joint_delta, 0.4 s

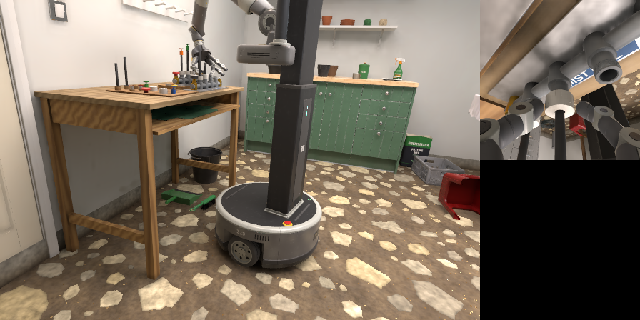R joints -16 50 -39 97 7 93 59, 504 -49 933, -44 25 -86, -56 -83 4, 42, tips 0 -34 175, 30 125 157, 0 32 178, -30 125 157. Torso joints 802. Base. Camera -606 1357 999, 49 -81 -32, -85 -52 5

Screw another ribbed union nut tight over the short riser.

R500501500500502501503491t500504500i500500500m500495500r500501499 B500500500
